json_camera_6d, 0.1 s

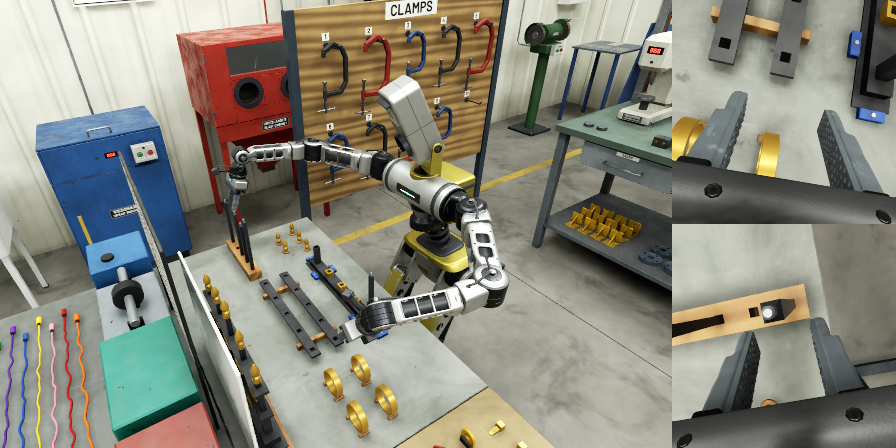R -412 -73 1685, -24 90 35, -52 -43 74, 40. L 43 296 1166, -28 40 87, 86 -30 42, 55. Base. Camera 1019, -4 -84 -53
{"right": {"position": [-0.412, -0.073, 1.685], "rotation": [-0.821, 0.003, -0.571, -0.516, -0.431, 0.741], "gripper": 0.040}, "left": {"position": [0.043, 0.296, 1.166], "rotation": [-0.428, -0.867, 0.254, 0.858, -0.302, 0.415], "gripper": 0.055}, "base": [0.000, 0.000, 0.000]}

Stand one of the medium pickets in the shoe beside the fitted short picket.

{"right": {"position": [-0.431, -0.065, 1.678], "rotation": [-0.820, 0.000, -0.573, -0.515, -0.437, 0.737], "gripper": 0.040}, "left": {"position": [0.044, 0.296, 1.166], "rotation": [-0.428, -0.868, 0.252, 0.858, -0.302, 0.415], "gripper": 0.055}, "base": [0.000, 0.000, 0.000]}
